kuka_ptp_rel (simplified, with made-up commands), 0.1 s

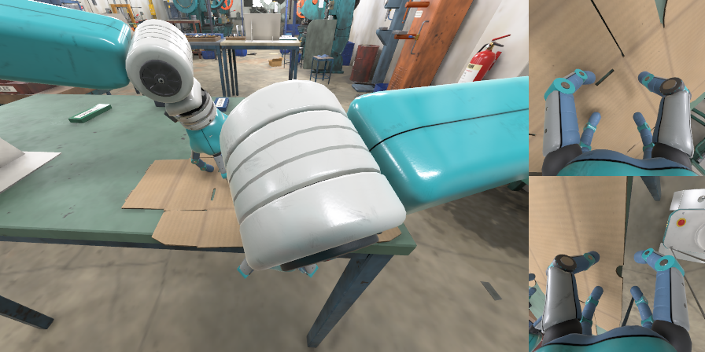R joints 57 17 -85 114 31 -98 -30, 321 -15 11, 41 1 -91, -65 70 -29, 66, tips 0 -40 123, 40 0 123, 0 39 123, -40 0 123. L joints 65 35 -78 95 53 -61 -90, 498 72 29, 34 -23 -91, 93 22 29, 78, tips 0 46 123, 46 0 123, 0 -45 123, -46 0 123. Torso joints 485. Base. Head 0 40. Camera 159 0 269, 77 0 -64, 0 -100 0

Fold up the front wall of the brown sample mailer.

R: PTP_REL {A1 -0.06, A2 0.00, A3 -0.09, A4 -0.12, A5 -0.09, A6 0.15, A7 -0.01}
R: GRIP(66.1)
L: GRIP(96.0)
L: SET_middle({middle_x 0.0, middle_y -1.0, middle_z -0.4})
